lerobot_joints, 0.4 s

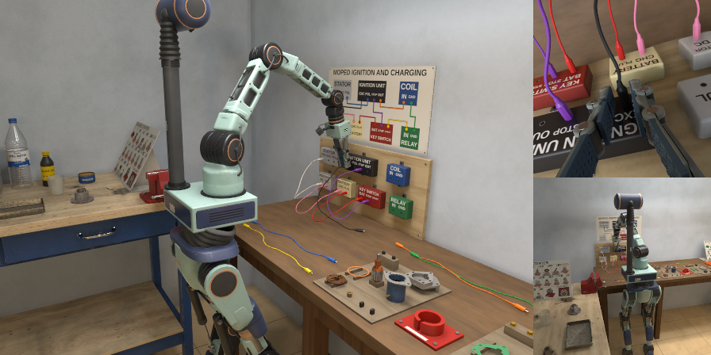R joints -24 33 -18 89 10 43 4, 638 101 228, 28 0 -96, 1 100 0, 21. Torso joints 406. Base. Camera -521 -1186 599, 50 83 -25, 86 -52 0
{"j1.pos": -23.7, "j2.pos": 33.4, "j3.pos": -18.2, "j4.pos": 88.6, "j5.pos": 10.0, "j6.pos": 43.5, "j7.pos": 4.1, "grip.pos": 15, "t1.pos": 406.1, "forward.pos": 0.0, "left.pos": 0.0, "turn_left.pos": 0.0}

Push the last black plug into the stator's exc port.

{"j1.pos": -24.4, "j2.pos": 29.3, "j3.pos": -19.4, "j4.pos": 88.5, "j5.pos": 8.6, "j6.pos": 47.7, "j7.pos": 5.3, "grip.pos": 15, "t1.pos": 406.1, "forward.pos": 0.0, "left.pos": 0.0, "turn_left.pos": 0.0}
